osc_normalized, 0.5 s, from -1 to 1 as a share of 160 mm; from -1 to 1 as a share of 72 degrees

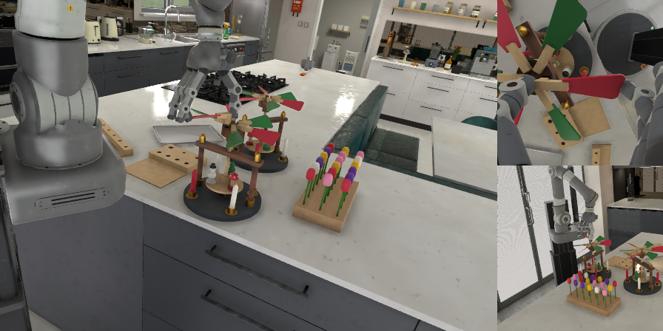R 426 73 289, 0 -20 -98, -100 -1 0, 113, tips 0 -71 176, 30 101 174, 0 65 178, -30 96 176. Base. Camera -23 -698 569, 56 71 -43, 82 -56 14

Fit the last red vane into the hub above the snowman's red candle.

[0.016, 0.007, -0.050, 0.006, 0.000, 0.006, -0.28, 0.000, 0.000, 0.000, 0.000, 0.000, 0.000, 0.000, 0.000, 0.000, 0.000, 0.000, 0.000, 0.000, 0.000, 0.000]
